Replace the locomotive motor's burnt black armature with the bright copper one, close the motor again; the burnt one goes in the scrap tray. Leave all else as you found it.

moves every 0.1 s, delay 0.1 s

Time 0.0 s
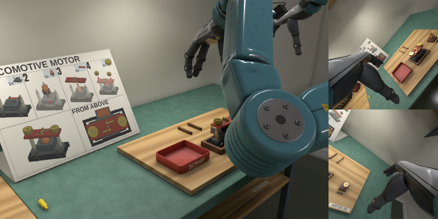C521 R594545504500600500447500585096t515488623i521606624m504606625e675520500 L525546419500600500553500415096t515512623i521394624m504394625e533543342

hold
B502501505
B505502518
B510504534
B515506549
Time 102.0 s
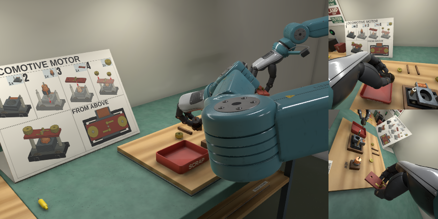C521 R587585524500600500400500495029t516525624i524569625m507569625e681520525 L521585447515579560597500475014t515467624i524438625m506438625e526545339

L484520484513489498500
L491513490508493499500
L495505495504496500500
hold
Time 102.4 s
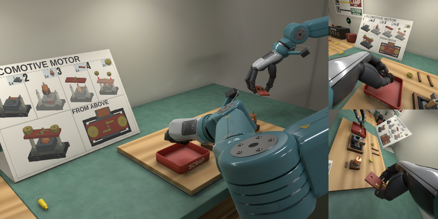C521 R587585524500600500400500494029t515525624i524569625m507569625e681520525 L514593440507565576600500491013t514467624i524438625m506438625e531552330

L500500500
hold
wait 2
L500502500
L500506500
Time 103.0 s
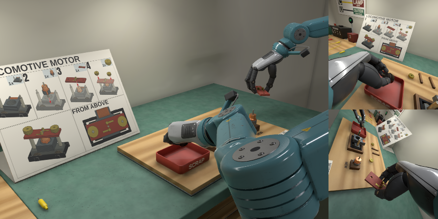C521 R587585524500600500400500495029t515525624i524569625m507569625e681520525 L514594440506564576600500492013t514467624i524438625m506438625e531553330

L500510500
L500513500
L500513500
L500512500
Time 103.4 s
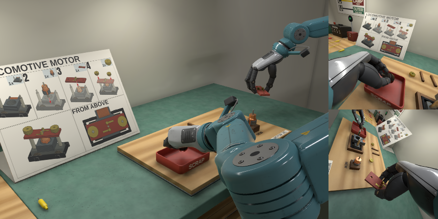C521 R587585524500600500400500494029t515525624i524569625m507569625e681520525 L514598440506564576600500492013t514467624i524438625m506438625e532556330

L500508500t502486495m500507497
L500505500
hold
hold
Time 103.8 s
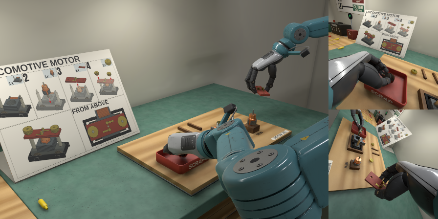C521 R587585524500600500400500494029t515525624i524569625m507569625e681520525 L514602440506564576600500492013t515467624i524438625m506438625e533557330

hold
Lt501493498i499504499m500504499
Lt500500501i500501500m500501500
Lt500501500i500499500m500499500
Lt500501500i500498500m500498500
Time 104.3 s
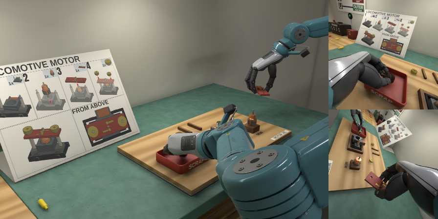C521 R587585524500600500400500495029t515525624i524569625m507569625e681520525 L514602440506564576600500492016t515469625i524438625m506438625e533557330

Lt500501499i500497500m500497500
Lt500502500i500497500m500497500
Lt500508500i500492500m500491500
Lt501511500i500490500m500490500
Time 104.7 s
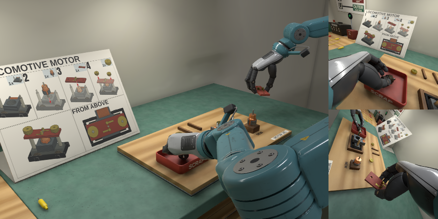C521 R587585524500600500400500495029t515525624i524569625m507569625e681520525 L514601440506564576600500492024t514473624i524433625m506433625e533557330

hold
hold
hold
Lm501500500
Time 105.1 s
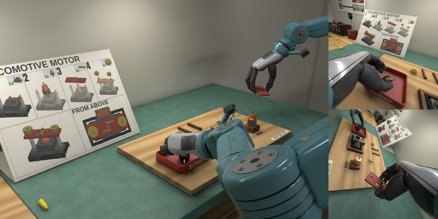C521 R587585524500600500400500495029t515525624i524569625m507569625e681520525 L514601440506564576600500492041t515481624i524425625m506425625e533557330

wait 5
L500499500
L500496499
L500490497e497491497
L500483495
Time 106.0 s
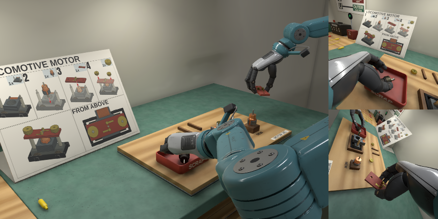C521 R587585524500600500400500494029t515525624i524569625m507569625e681520525 L514600440506564576600500492041t515481624i524425625m507425625e532555330

L500478494499501500500
L505475501497502500500
L513475511494505501500
L521477522491508501500
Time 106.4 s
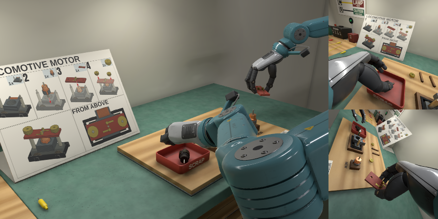C521 R587585524500600500400500494029t515525624i524569625m507569625e681520525 L515592438507566575600500491041t515481624i524425625m507425625e531551328

L527480531488510502500e486490539
L533482538485512503500e485486552
L536484541483515505500
L539487542480518507500
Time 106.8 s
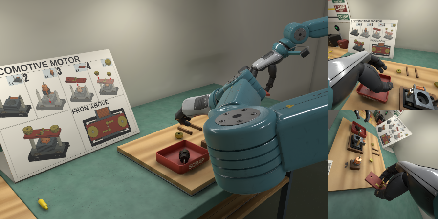C521 R587585524500600500400500495029t515525624i524569625m507569625e681520525 L526583451515578561597500476041t515482624i524425625m507425625e526547344

L542492544477521510500
L545495546475523513500e511473580
L547498546475524516500e522471581
L547500544480522516500t500499500i500501500m500501500e531477574
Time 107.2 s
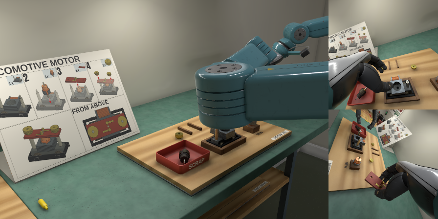C521 R587585524500600500400500495029t515525624i524569625m507569625e681520525 L544580468516595527586500448041t515482624i524425625m507425625e526538376

L546502541485517513500e537486564
L542504538491511508500e538494552
L538507535497505504500e535500540
L530510527
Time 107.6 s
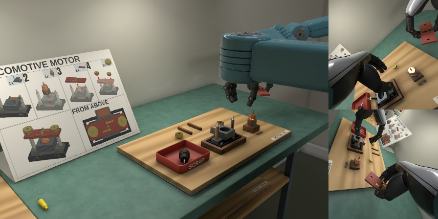C521 R587585524500600500400500495029t515525624i524569625m507569625e681520525 L562582485501600500569499428039t515481624i524426625m507426625e541531404

L520512518
L511510510
L504507504
L501505501
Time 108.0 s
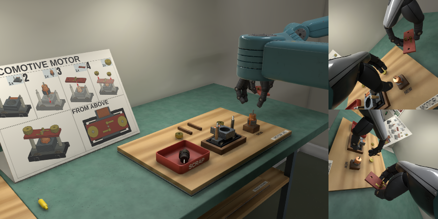C521 R587585524500600500400500494029t515525624i524569625m507569625e681520525 L572586494500600500569500427039t516481624i524426625m507426625e550534414

hold
hold
hold
hold
hold
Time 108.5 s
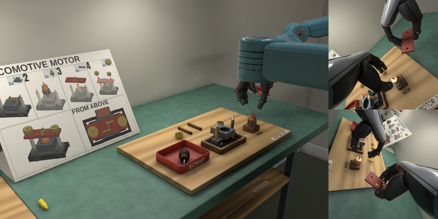C521 R587585524500600500400500494029t515525624i524569625m507569625e681520525 L572587494500600500569500427039t516481624i524426625m507426625e550534414

L501502500t500499500i500501500m500501500
L502505500t500493499i500504499m500503499
L504508500t500499500i500501500m500501500
L504511500t500493499i499503499m500504499
L504513500t500501501i500500501m500500501e503514500
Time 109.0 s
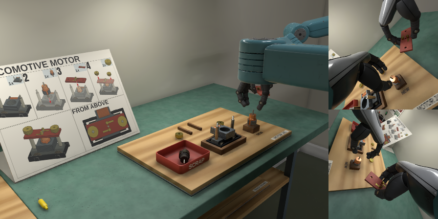C521 R587585524500600500400500495029t515525624i524569625m507569625e681520525 L573589494500600500569500427033t516477624i524428625m507428625e551535414

L503513500e503517499
L501511500
Rt500515496i498492498m500493498 L500509500
L500507500t500501500
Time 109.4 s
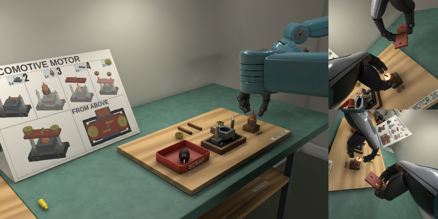C521 R587585524500600500400500495029t515525624i524569625m507569625e681520525 L574595494500600500569500427034t515478625i524428626m507428626e552541414

L500505500t500496500i500505500m500504500
L500503500t500491500i500507500m500509500
L500502500t500494500i500507500m500506500e501506500
Lt500494499i500507499m500506499e501506500
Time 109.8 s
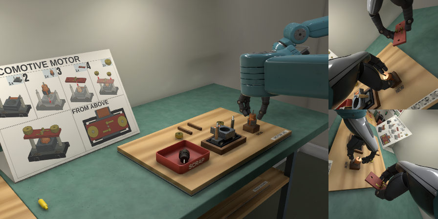C521 R587585524500600500400500495029t514525624i523569625m507570625e681520525 L574597494500600500569500427026t515474625i524433626m507432626e552542414

Lt500499499i500502499m500502499
Lt500495499i499503499m500503499
L500500500t500489497i499505498m499505498
Lt501484495i499508498m499508497
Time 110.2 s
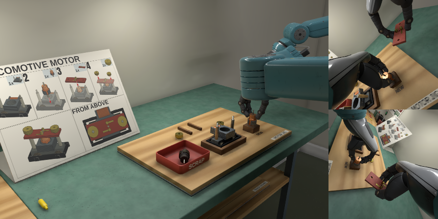C521 R587585524500600500400500494029t514525624i523569625m507570625e681520525 L574597494500600500569500427017t516470624i524437625m507437625e553544414

hold
Li499508498
Lm500508497
hold
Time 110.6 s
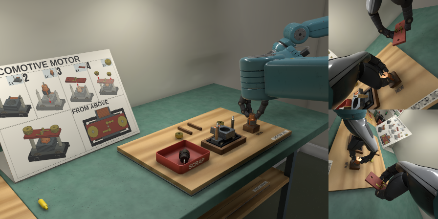C521 R587585524500600500400500495029t514525624i523569625m507570625e681520525 L574597495500600500569500427014t515467623i524439625m506438625e553544414

L500497500
L500493500
L500487500
L500481500
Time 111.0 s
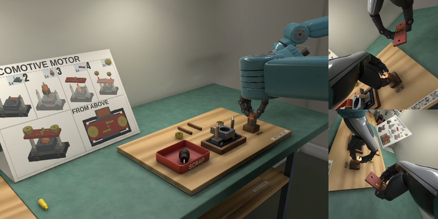C521 R587585524500600500400500495029t514525624i523569625m507570625e681520525 L574596495500600500569500427014t515468624i524439625m506438625e552543414

L500475500
L500473500
L500478500
L500485500
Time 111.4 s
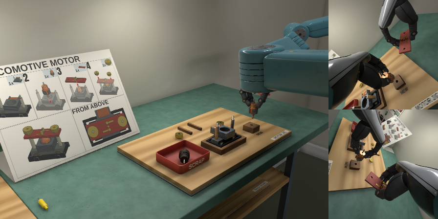C521 R587585524500600500400500495029t514525624i523569625m507570625e681520525 L574586495500600500569500427014t515468624i524439625m506438625e552539414

L501493500
hold
L500499500
hold
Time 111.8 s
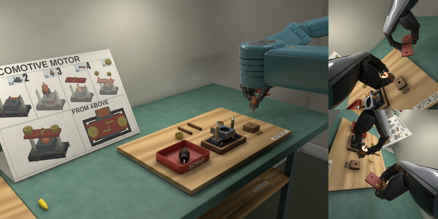C521 R587585524500600500400500495029t514525624i523569625m507570625e681520525 L574582495500600500569500427014t515468624i524439625m506438625e552537414

L499499499
L496496497
Rt502515496 L492491493
L485485486e484490487
L478482480e478488481
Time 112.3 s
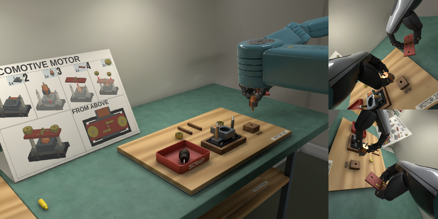C521 R587585524500600500400500494029t514525624i523569625m507570625e681520525 L572580493500600500569500427014t515468624i524439625m506438625e550536413

L473485475
L471491473
L470496472
L470499472
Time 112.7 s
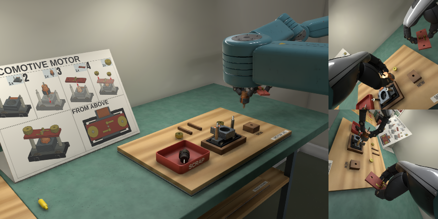C521 R587585524500600500400500494029t514525624i523569625m507569625e681520525 L560574481500600501569501427014t515468624i524439625m506438625e537533399

L471502474
L475505477e484501472
L482512484499500500500e489503479
L489517490
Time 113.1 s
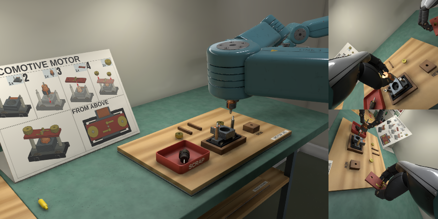C521 R587585524500600500400500494029t514525624i523569625m507569625e681520525 L550575471500600501569501427014t515468624i524439625m506438625e531534389

L495518496
L499517499
L500512500
L500506500
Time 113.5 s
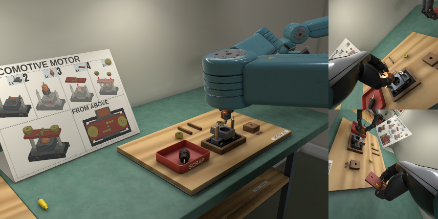C521 R587585524500600500400500495029t514525624i523569625m507569625e681520525 L547582469500600500569500427014t515468624i524439625m506438625e529538385

L500502500
hold
hold
hold
hold
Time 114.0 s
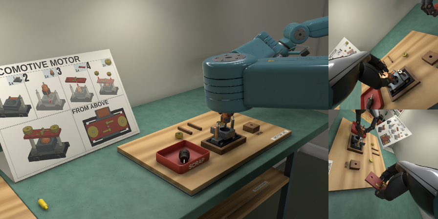C521 R587585524500600500400500495029t514525624i523569625m507569625e681520525 L547584469500600500569500427014t515468624i524439625m506438625e530539385

L500501500
L500504500
L500507500
L500509500
L500511500
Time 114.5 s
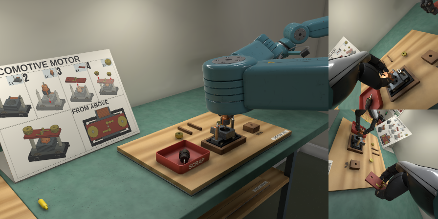C521 R587585524500600500400500495029t514525624i523569625m507569625e681520525 L547586469500600500569500427014t515468624i524439625m506438625e530540385

L500511500
L500511500
L500510500
Rt503515496i500493498m499492497 L501510500
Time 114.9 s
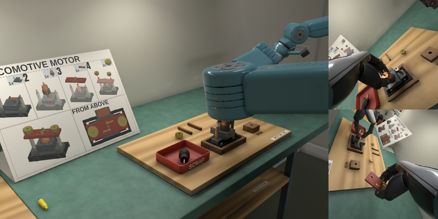C521 R587585524500600500400500495029t514525624i523569625m507569625e681520525 L547592469500600500569500427014t515468624i524439625m506438625e530543385

L500509500
L500506500
L500504500
hold
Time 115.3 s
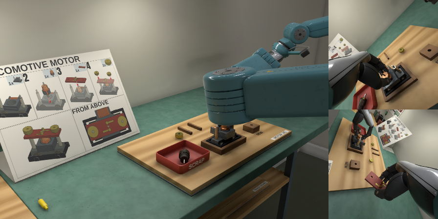C521 R587585524500600500400500494029t516525624i524569625m506569625e681520525 L547594469500600500569500427014t515468624i524439625m506438625e530544385

hold
hold
Rt500515496 Lt501493499i499504499m500504499
Lt501500500i500501500m500501500
Lt500501500i500499500m500499500
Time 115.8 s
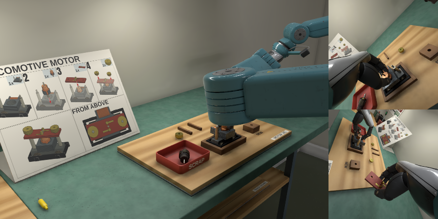C521 R587585524500600500400500495029t516525624i524569625m506569625e681520525 L547595469500600500569500427014t515468624i524439625m506438625e531545385

Lt500501500i500498500m500498500
Lt500501500i500497500m500497500
Lt500502500i500497500m500497500
Lt500508500i500492500m500492500
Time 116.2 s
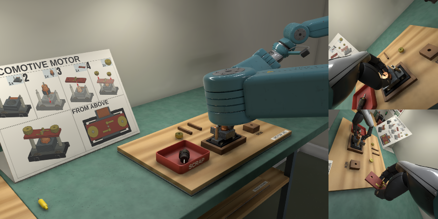C521 R587585524500600500400500495029t515525624i524569625m506569625e681520525 L547595469500600500569500427020t515471624i524436625m506435625e531545385

hold
Lt500505500
Li500498500
hold
hold
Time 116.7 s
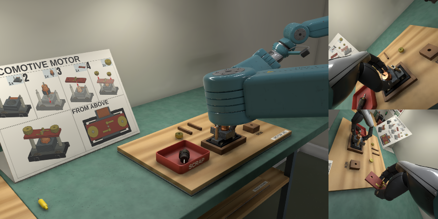C521 R587585524500600500400500495029t515525624i524569625m506569625e681520525 L547595469500600500569500427034t515478624i524429625m506428625e531545385

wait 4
R498500497500501500500 L500497500
R494500492500503500500 L500493500e498493500
R487500483500508500500 L499485499t500504500i500496500m500497500e498488500
R479499472500513500500t499515496m500493498 L498476499
